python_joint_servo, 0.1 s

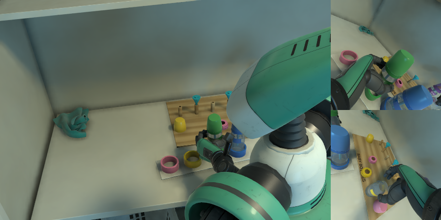R joints 123 136 -105 126 85 -67 -13, 293 -502 139, 0 0 -100, 100 7 0, 57, tips 15 11 124, 24 82 126, 6 83 125, -10 40 66, -21 39 60. L joints 15 5 -66 112 -40 -48 128, 373 -228 118, 30 -92 -26, -95 -31 0, 46, tips 15 -11 124, 24 -72 125, 6 -73 126, -10 -43 56, -22 -42 51. Torso joints 255. Base. Camera -126 545 883, 56 -60 -57, -76 -65 -6
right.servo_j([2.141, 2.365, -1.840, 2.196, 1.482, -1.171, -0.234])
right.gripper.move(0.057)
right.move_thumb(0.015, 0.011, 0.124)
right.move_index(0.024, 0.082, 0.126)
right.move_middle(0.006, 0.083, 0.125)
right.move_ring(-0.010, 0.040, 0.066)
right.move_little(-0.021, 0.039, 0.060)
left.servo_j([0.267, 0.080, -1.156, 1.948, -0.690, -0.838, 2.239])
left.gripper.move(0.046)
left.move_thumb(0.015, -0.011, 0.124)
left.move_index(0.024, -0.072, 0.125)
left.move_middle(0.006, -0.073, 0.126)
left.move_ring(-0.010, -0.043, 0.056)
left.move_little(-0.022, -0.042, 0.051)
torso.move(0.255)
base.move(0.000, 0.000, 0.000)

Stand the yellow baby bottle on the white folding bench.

right.servo_j([2.132, 2.373, -1.872, 2.192, 1.467, -1.135, -0.243])
right.gripper.move(0.048)
right.move_thumb(0.015, 0.016, 0.124)
right.move_index(0.024, 0.077, 0.126)
right.move_middle(0.006, 0.078, 0.125)
right.move_ring(-0.010, 0.041, 0.065)
right.move_little(-0.021, 0.039, 0.059)
left.servo_j([0.254, 0.083, -1.153, 1.925, -0.710, -0.814, 2.257])
left.gripper.move(0.031)
left.move_thumb(0.016, -0.031, 0.122)
left.move_index(0.023, -0.063, 0.123)
left.move_middle(0.006, -0.062, 0.123)
left.move_ring(-0.011, -0.042, 0.056)
left.move_little(-0.021, -0.042, 0.051)
